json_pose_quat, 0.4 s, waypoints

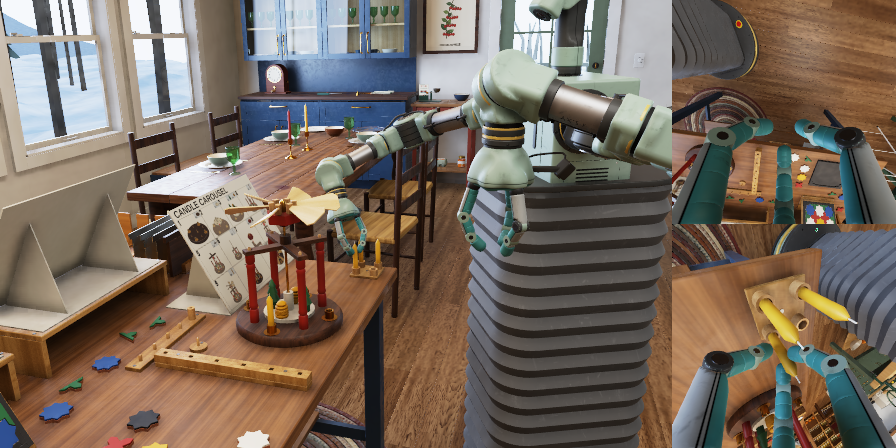R 454 -339 78, -22 47 -86, -37 77 52, 18, tips 0 -23 147, 12 6 147, -13 6 148. L 326 443 360, 1 0 -100, -27 96 -1, 30, tips 0 23 147, 20 -11 146, -20 -11 147. Base. Camera 646 1294 672, -8 -95 -30, -99 10 -3
{"right": {"position": [0.454, -0.339, 0.078], "rotation": [0.059, 0.212, -0.940, -0.261], "gripper": 0.018, "thumb": [0.000, -0.023, 0.147], "index": [0.012, 0.006, 0.147], "middle": [-0.013, 0.006, 0.148]}, "left": {"position": [0.326, 0.443, 0.360], "rotation": [0.004, -0.136, 0.991, -0.002], "gripper": 0.030, "thumb": [0.000, 0.023, 0.147], "index": [0.020, -0.011, 0.146], "middle": [-0.020, -0.011, 0.147]}, "base": [0.000, 0.000, 0.000]}

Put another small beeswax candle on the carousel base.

{"right": {"position": [0.454, -0.339, 0.096], "rotation": [0.060, 0.213, -0.940, -0.261], "gripper": 0.003, "index": [0.003, 0.006, 0.144], "middle": [-0.003, 0.005, 0.144]}, "left": {"thumb": [0.000, 0.024, 0.147], "index": [0.021, -0.012, 0.147]}}
